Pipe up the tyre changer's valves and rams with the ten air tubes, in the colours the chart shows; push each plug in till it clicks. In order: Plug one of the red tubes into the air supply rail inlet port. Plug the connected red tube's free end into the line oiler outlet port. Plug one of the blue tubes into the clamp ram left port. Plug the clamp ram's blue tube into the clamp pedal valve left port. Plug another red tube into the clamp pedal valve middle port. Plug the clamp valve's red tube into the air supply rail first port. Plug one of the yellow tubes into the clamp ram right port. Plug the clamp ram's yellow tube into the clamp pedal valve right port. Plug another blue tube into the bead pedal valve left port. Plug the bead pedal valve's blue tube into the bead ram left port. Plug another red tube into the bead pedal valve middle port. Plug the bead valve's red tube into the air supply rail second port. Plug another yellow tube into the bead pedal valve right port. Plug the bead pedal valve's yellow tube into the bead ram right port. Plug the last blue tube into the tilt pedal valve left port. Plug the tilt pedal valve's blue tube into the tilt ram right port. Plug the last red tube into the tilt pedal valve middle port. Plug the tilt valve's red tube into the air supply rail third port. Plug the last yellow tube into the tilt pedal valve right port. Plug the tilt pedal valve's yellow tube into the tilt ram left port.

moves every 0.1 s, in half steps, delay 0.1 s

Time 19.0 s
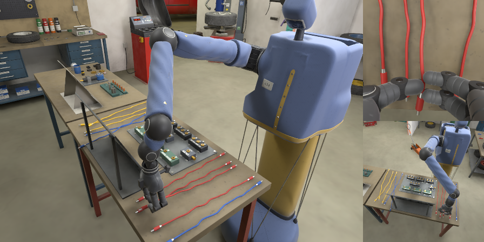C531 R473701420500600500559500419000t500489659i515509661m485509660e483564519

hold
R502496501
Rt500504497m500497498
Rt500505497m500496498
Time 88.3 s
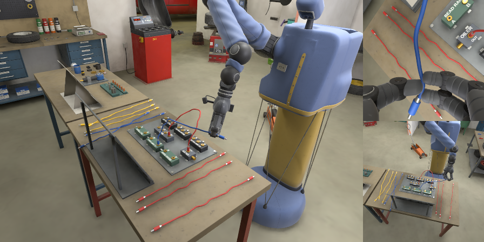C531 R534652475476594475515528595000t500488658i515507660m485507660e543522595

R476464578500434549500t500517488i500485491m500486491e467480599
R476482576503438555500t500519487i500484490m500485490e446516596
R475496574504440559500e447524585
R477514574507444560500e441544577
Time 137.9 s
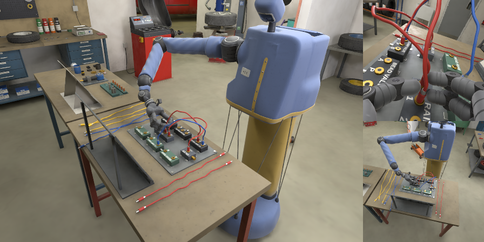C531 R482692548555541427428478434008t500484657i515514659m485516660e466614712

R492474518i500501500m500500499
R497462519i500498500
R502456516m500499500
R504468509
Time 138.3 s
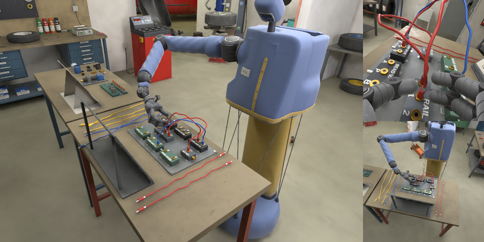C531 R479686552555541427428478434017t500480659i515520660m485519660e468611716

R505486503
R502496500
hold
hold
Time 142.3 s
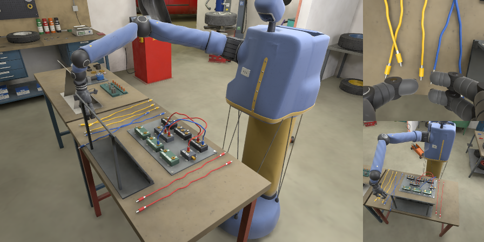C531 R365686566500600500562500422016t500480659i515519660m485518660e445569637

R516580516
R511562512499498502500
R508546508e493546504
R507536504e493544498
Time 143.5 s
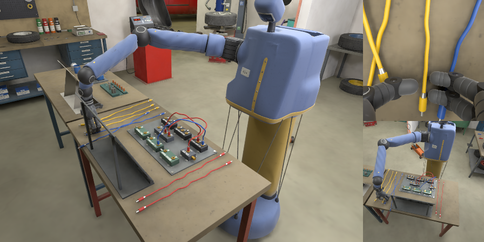C531 R368711570500600500563500423015t500480659i515519660m485518660e443585642

Rt500504500i500495500m500496500
Rt500505500i500495500m500495500
Ri500495500m500495500
Rt500504500i500495500m500495500
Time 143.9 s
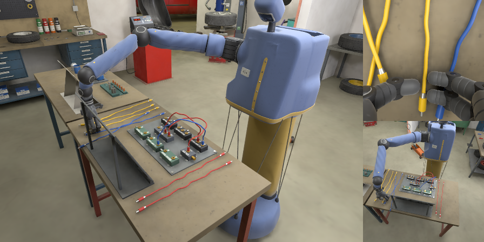C531 R368711570500600500563500423010t500483659i515515660m485516660e443585642

Rt500503500i500495500m500495500
Rt500503500i500495500m500495500
Rt500504500i500494500m500499500
Rt500505499i500494499
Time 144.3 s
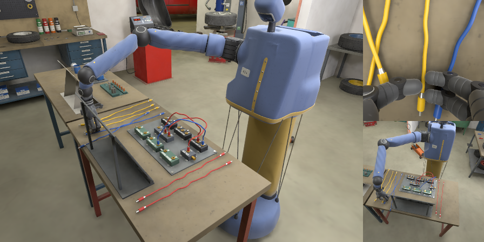C531 R368711570500600500563500423002t500487659i515511661m485512661e443585642

Rt500502499i500494499
Rt500500499i500497499
Rt500508495i500493496m500493497
Rt500516490i500487492m500487493
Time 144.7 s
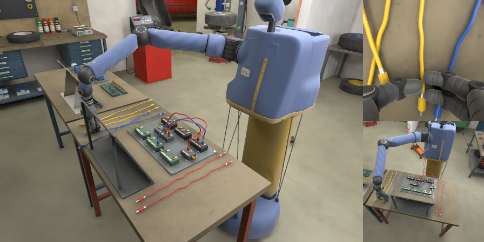C531 R368711570500600500563500423001t500487659i515509661m485513660e443584642

Rt500521485i500483489m500483490
Ri500483489
Rt500519486m500485491
Rm500487492
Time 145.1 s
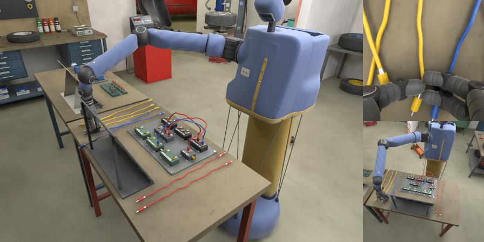C531 R368711570500600500563500423000t500490658i515508660m485508658e443585642

hold
R502496501i500482489
R502492501
R502482500
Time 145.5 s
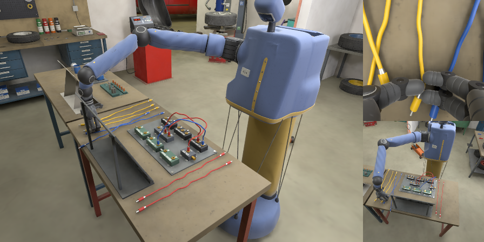C531 R368711570500600500563500423000t500490658i515508660m485507658e443585642

R502470500t500518487i500483490m500488493
R504454499t500515490i500486492m500491495
R504444501t500512493i500489494m500493497
R504460501t500509495i500491496m500495498
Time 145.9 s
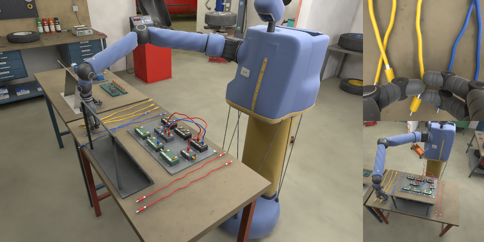C531 R368704570500600500563500423000t500490659i515508660m485507658e443582643

Rt500509494
Rt500509494
Rt500507495i500492496m500497498
Rt500505497i500494497m500499499
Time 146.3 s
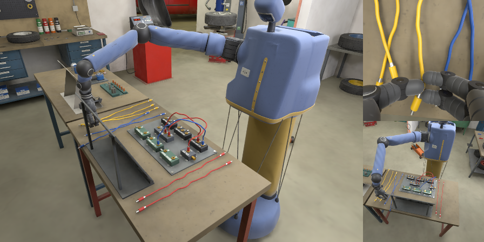C531 R368701570500600500563500423000t500490659i515508661m485508659e443580644

R506490500t500503498i500495498m500499500
R514464497m500499500
R523434494500502500500
R540410488500504500500e510456514
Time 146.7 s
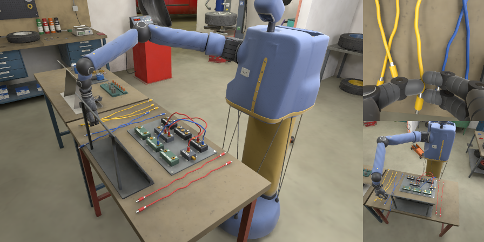C531 R369697570500600500563500422000t500489660i515508661m485510660e444578645

R557398482500506500500
R575398477500508500500
R588412474501508498500
R599426469501510498500
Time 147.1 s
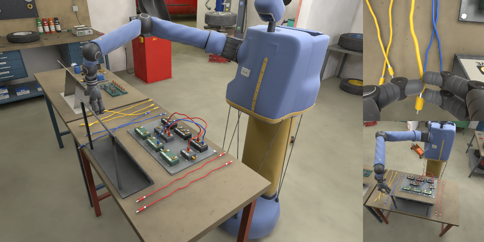C531 R382677566499600500559500419000t500489660i515508661m485510660e446568652

R606436463501512496500e511466510
R610450462500512490500e517440496
R614458461498512484500e519434485
R618468460498514476500t500505497e512456481
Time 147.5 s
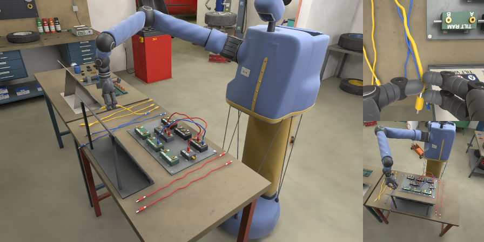C531 R401666560501600499553499415000t500489660i515508661m485510660e450558655

R617478458499514469500i500495497m500497498e507474478
R615488459499514461500t500506497m500496498e498498476
R615494457497514453500t500506496e488524478
R615502457497514447500t500507496i500494497e480546476
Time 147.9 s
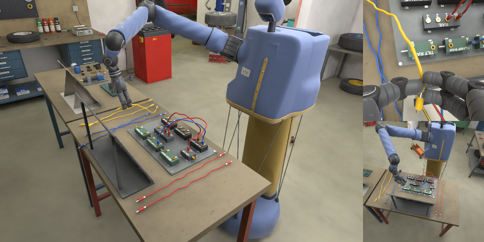C531 R430661550524597497541487410000t500489660i515508661m485510660e452550652

R615510457498514443500t500505497i500496497m500497498e475562475
R614520455499514438500t500504497e473576474
R613530455501514438500
R601544460500512442500m500497499
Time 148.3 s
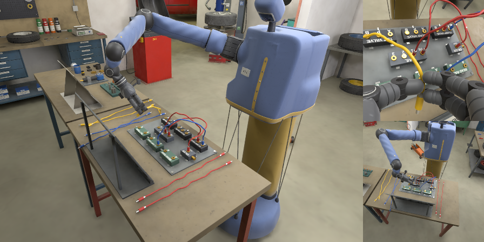C531 R454663541560580492523473406000t500489659i515508661m485510660e448561648

R586558466500510451500i500496498
R556570478499506463500
R530574488499504478500t500505497i500495497
R513568495499502488500t500506497m500496498e493548479
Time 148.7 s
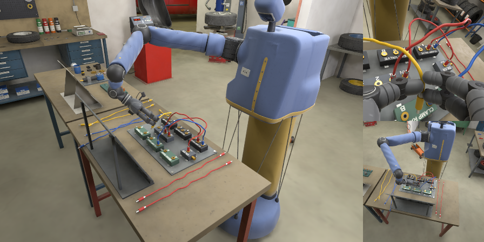C531 R470676535581558489509470405000t500489659i515508661m485510660e443581645

R507550496499500494500i500494497
R504526499t500507496m500495498
R504508501500502500500
R502498501500502500500
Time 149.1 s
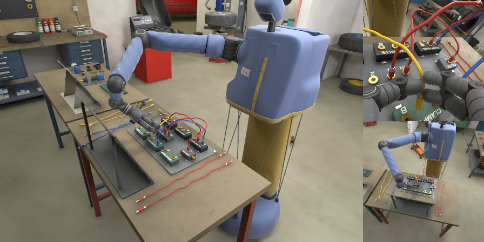C531 R471685534583555489508469405000t500489659i515508661m485510660e442589642

Rt500505498i500496498m500497499
hold
R500498500
R492504510t500504497
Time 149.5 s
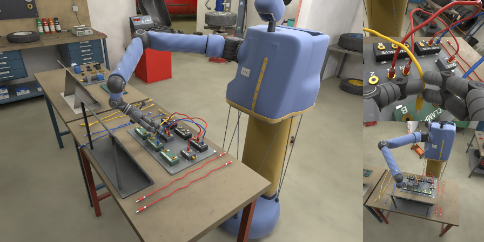C531 R471685535583554488507469405000t500489660i515508661m485510661e442589642

R484510520
R487512516
R497510505t500505497
hold
